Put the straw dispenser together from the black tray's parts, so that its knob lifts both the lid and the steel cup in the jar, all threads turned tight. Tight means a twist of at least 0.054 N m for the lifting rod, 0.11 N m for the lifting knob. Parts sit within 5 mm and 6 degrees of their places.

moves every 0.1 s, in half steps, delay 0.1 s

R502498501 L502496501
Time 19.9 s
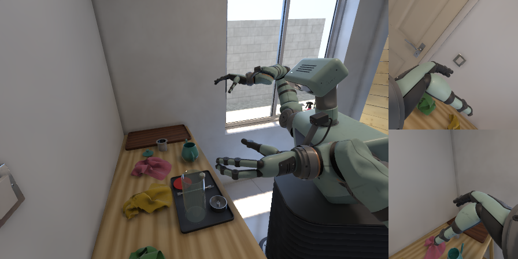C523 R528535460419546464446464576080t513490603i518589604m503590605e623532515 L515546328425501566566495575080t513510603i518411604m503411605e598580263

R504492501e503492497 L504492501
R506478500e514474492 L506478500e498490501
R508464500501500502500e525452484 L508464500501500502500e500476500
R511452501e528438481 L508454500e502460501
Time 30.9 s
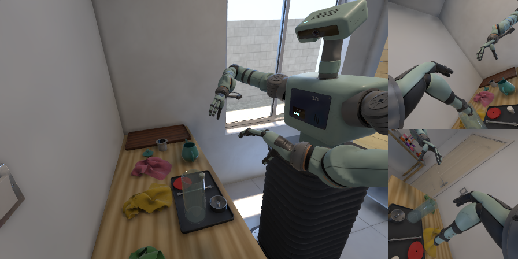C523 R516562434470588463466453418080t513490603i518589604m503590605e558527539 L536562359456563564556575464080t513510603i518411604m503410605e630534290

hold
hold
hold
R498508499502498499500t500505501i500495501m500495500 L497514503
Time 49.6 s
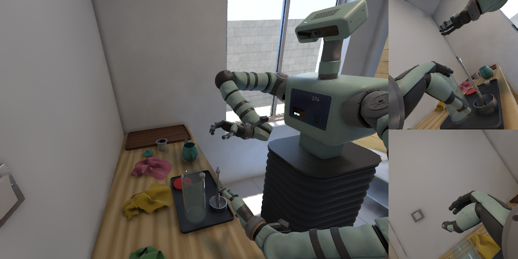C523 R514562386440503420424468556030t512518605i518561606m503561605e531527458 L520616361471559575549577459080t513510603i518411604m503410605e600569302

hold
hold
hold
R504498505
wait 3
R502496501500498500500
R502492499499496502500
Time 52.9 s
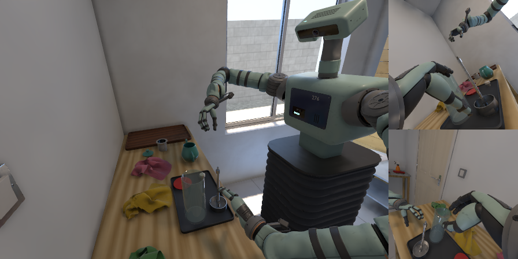C523 R506567413510583445422473444030t512518605i518561606m503561605e539528520 L520616361471559575548577458080t513510603i518411604m503410605e600569302

R410494617531558520500e524496532
R424482608525552520500e520498525
R440480599520546519500
R455476587516540518500
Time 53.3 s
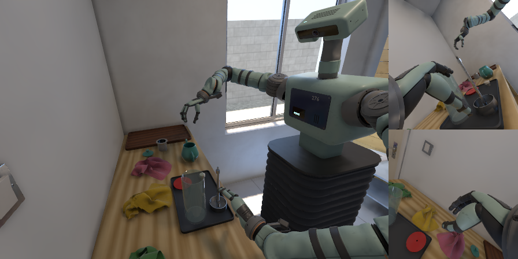C523 R486566439479592466409470474030t512518605i518561606m503561605e545528528 L520616361471559575549577458080t513510603i518411604m503410605e600569302

R468476568513532515500
R479478548510524512500
R488486529505514509500
R498494513503506503500
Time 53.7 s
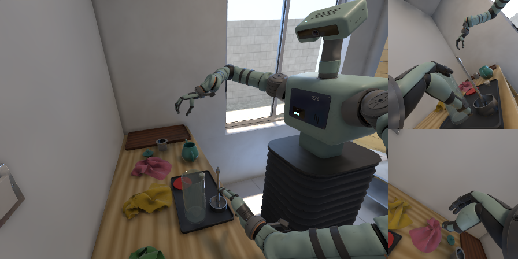C523 R478562453464591480408462491030t512518605i518561606m503561605e549526531 L520616361471559575549577458080t513510603i518411604m503410605e600569302

hold
R502496499
hold
hold
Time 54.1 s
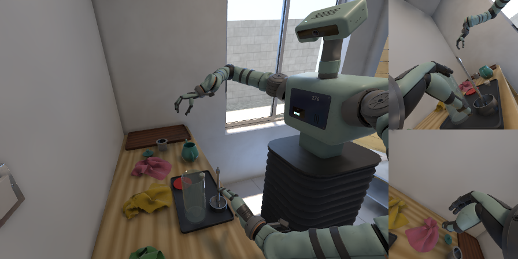C523 R478562454463591481408461492030t512518605i518561606m503561605e549526531 L520616361471559575549577458080t513510603i518411604m503410605e600569302

hold
R504498499
R503498497
hold
R502496499
hold
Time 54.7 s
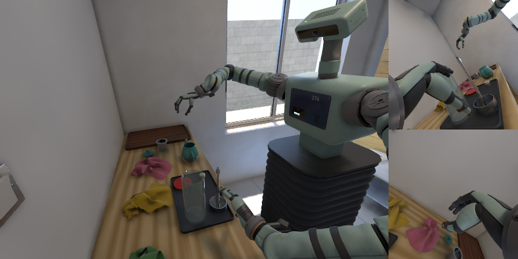C523 R478562454463591482408461492030t512518605i518561606m503561605e549526531 L520616361471559575549577458080t513510603i518411604m503410605e600569302

hold
R504510493500504500500t501497500i500503500m500503501 L515498493
R504526480499506496500t501491500i500508500m500508501 L532498480
R504550465500510492500t500486500i500513500m500513501 L547502463501498496500
R504568457502516485500t500483500i499517500m500517500 L549506448503494491500
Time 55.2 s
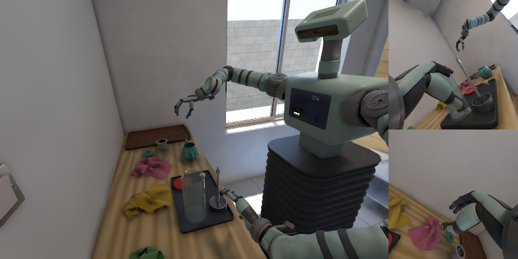C523 R478566451464592482407463495039t513513605i518566606m503566606e547527529 L524616358471559575549577459080t513510603i518411604m503410605e603568300

R503580453501522481500t500482499i499518499m500518499 L504506451506490486500
R500586452501522481500t500484498i500513499m500517499 L447506462506488479500
R498588457502524479500i500509498 L413506480506486477500
R495586462502524479500t500494499i500505499 L400502494505486482500
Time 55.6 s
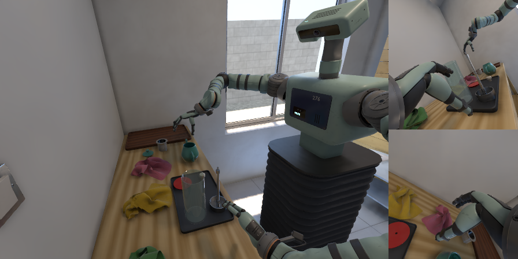C523 R479585440476596488403477510080t513493604i518585605m503587605e536536516 L521618348473560575562571466080t513510603i518411604m503410605e605567299

R495586464502524479500 L402500502504488484500
R498584465499526477500 L413498503504490486500
R498580465499526477500e481538422 L435496505503492489500
R497580463501526477500 L457494504500494494500
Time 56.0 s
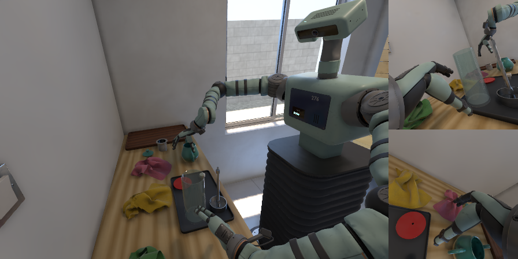C523 R477605432491599492404494529080t513489603i518589604m503590605e530546500 L501619348474560576572564474080t513510603i518411604m503410605e590570309

R497580461501526477500 L480496504499496498500
R497580461502526479500
R498576459500524479500 L502496501
R498568459501522481500
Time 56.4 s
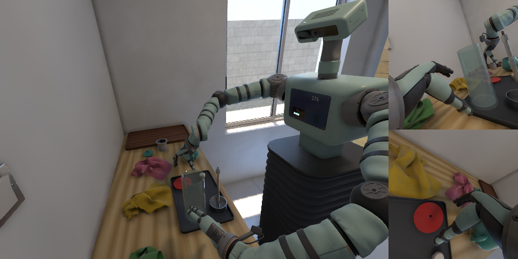C523 R477621425506600494411508545080t513489603i518589604m503590605e528555482 L496619349474560575574563475080t513510603i518411604m503410605e585570313

R499550469500516487500
R501530481500510492500
R502512493
hold
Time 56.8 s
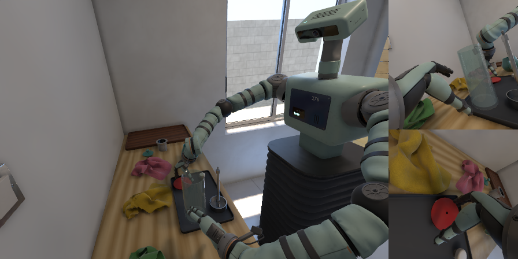C523 R477634417517598493420518557080t513489603i518589604m503590605e531563465 L496619348474560575574563475080t513510603i518411604m503410605e585570313

hold
R501496502
hold
hold
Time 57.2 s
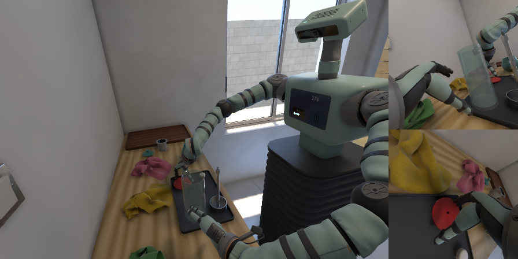C523 R476634417517598493420518557080t513489603i518589604m503590605e532563465 L496619348474560575574563475080t513510603i518411604m503410605e585570313

hold
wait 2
R502496506
L503496503
R501496504
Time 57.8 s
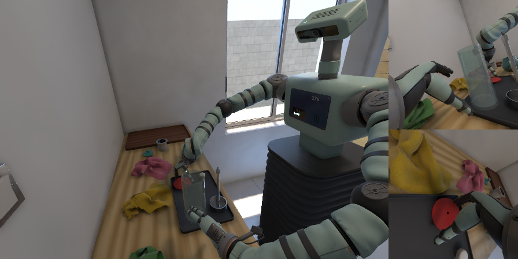C523 R476634417517598493419518557080t513489603i518589604m503590605e532563465 L496619348474560575574563475080t513510603i518411604m503410605e585570313

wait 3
Rt500498499i500504498m500501499
Rt500491496i500511495m500507497
Rt500485491i500516490m500513492
Rt499483488i500517488m500516489
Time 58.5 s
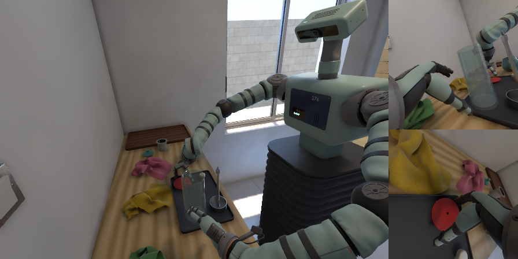C523 R476634417517598493419518557080t513487602i518592603m503592604e532563465 L496619348474560575574563475080t513510603i518411604m503410605e585570313

Rt499488490i500513490
Rt500494494i500509491m501509493
Rt501497497i500503496
Rt501498498
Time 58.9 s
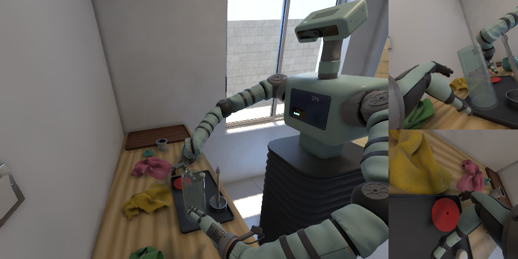C523 R476634417517598493419518557080t512471591i518609591m503608593e532563465 L496619348474560575574563475080t513510603i518411604m503410605e585570313

Rt503501503
Rt501510509
Rt499518513
Rt497518510
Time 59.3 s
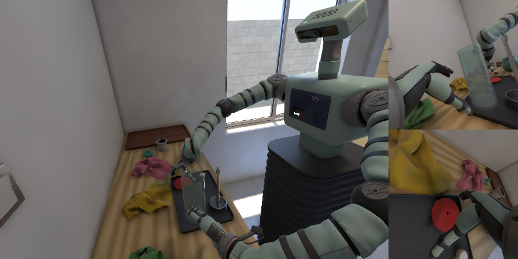C523 R476634417517598493419518557080t514474595i518610590m504610591e532563465 L496619348474560575574563475080t513510603i518411604m503410605e585570313

Rt498518507
Rt500515504
Rt501511502
hold
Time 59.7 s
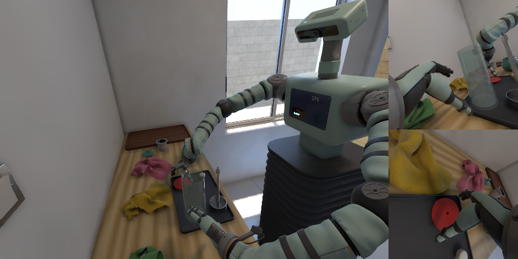C523 R476634417517598493419518557080t512495605i518610590m504610591e532563465 L496619348474560575574563475080t513510603i518411604m503410605e585570313

hold
Rt500500499
Rt499498500
Rt500497500
Rt500497500
Rt500499500
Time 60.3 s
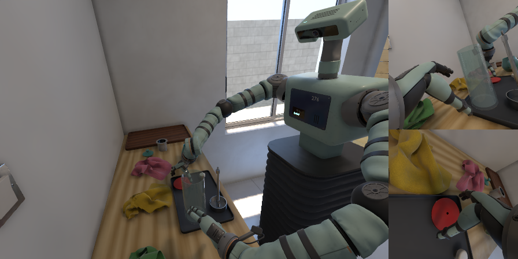C523 R476634417517598493419518557080t512498605i518610590m504610591e532563465 L496619348474560575574563475080t513510603i518411604m503410605e585570313

R503504503
R505512503
R505520503 L501496504
R505526503500502500500t500501500
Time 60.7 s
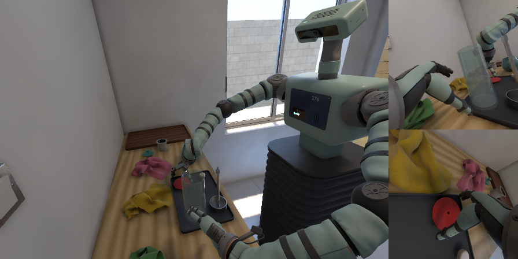C523 R476635417517598493419518557080t512496605i518610590m504610591e532564464 L496619348474560575574563475080t513510603i518411604m503410605e585570313

R505526503
R503522503500500500500
R502512501
R503504503
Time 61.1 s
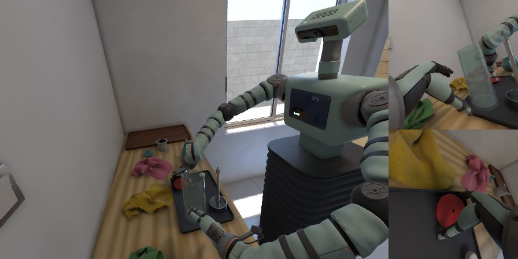C523 R477641417517598493420518557080t512497605i518610590m504610591e534568462 L496619349474560575574563475080t513510603i518411604m503410605e585570313

R503500503
hold
hold
hold
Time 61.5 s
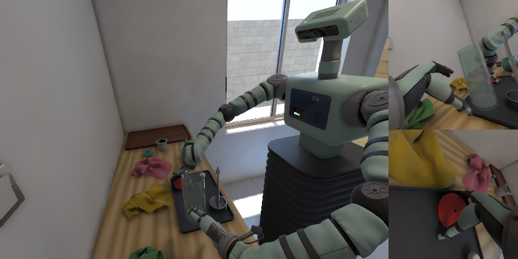C523 R477642417517598493420518557080t512497605i518610590m504610591e534568461 L496619349474560575574563475080t513510603i518411604m503410605e585570313

hold
Rt499501500
Rt498509501
Rt498523503
Rt501532501
Rt502527500
Rt502528495
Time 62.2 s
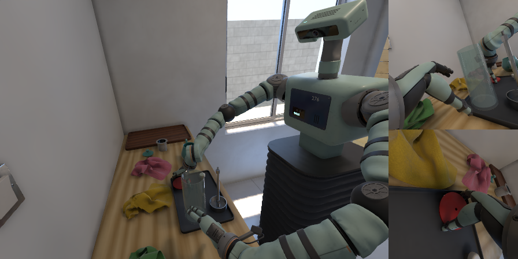C523 R477642417517598493420518557080t510514607i518611589m504611591e534568461 L496619349474560575574563475080t513510603i518411604m503410605e585570313

Rt505527495
Rt504524495
Rt504519497
Rt503512499i500494505
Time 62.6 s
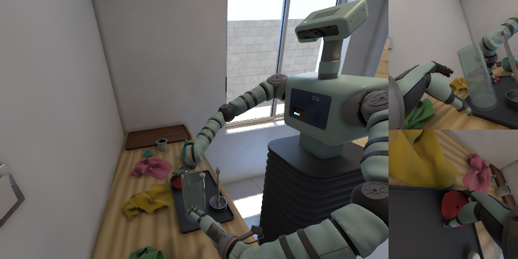C523 R477642417517598492420518557080t512522607i518616585m503616588e534568461 L496619349474560575574563475080t513510603i518411604m503410605e585570313

Rt502507500m500495503
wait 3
Rt497505499
Rt495502499
Rt497501499
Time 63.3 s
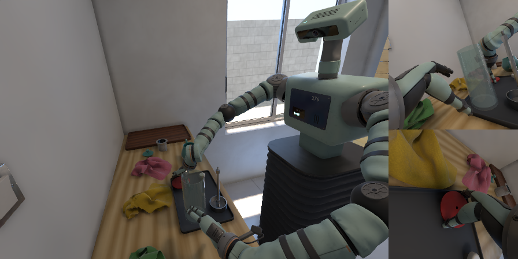C523 R477642417517598492420518557080t512519607i519614586m503614589e534568461 L496619349474560575574563475080t513510603i518411604m503410605e585570313

Rt502503500i500497503
Ri500498502m500499501
Rt504505500i499499501
hold
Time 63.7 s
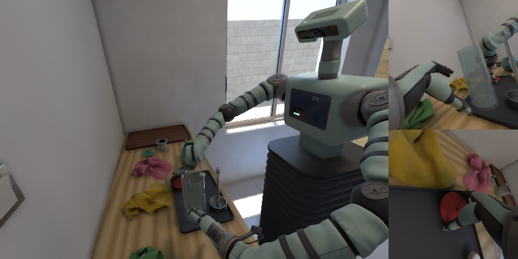C523 R477642417517598493420518557080t511516607i519613588m503613590e534568461 L496619349474560575574563475080t513510603i518411604m503410605e585570313

hold
R503488503
R503478503
R502462506500498500500
